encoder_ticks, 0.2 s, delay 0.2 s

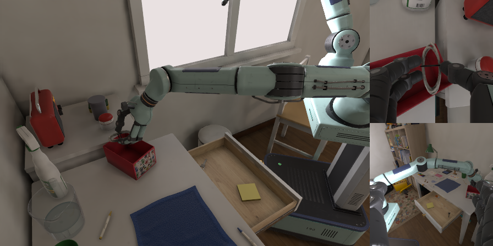R joints -2 20 -7 86 20 114 -47, 548 -87 644, -13 97 -21, 98 10 -16, 152, tips 0 -92 177, 15 90 178, -15 90 178. L joints 34 66 50 50 108 -54 -4, 909 498 248, 60 20 -78, 69 -61 38, 31, tips 0 27 176, 15 -26 178, -15 -27 178. Torso joints 461. Camera 491 1065 787, 23 -77 -60, -96 -27 -2
2027,2281,1969,3027,2276,3344,1517,152,0,-92,177,15,90,178,-15,90,178,2432,2794,2616,2616,3277,1430,2001,31,0,27,176,15,-26,178,-15,-27,178,461

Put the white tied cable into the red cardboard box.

2027,2281,1969,3027,2276,3344,1517,152,0,-92,177,15,90,178,-15,90,178,2440,2828,2583,2630,3229,1484,2033,16,0,15,172,15,-17,175,-15,-17,175,461
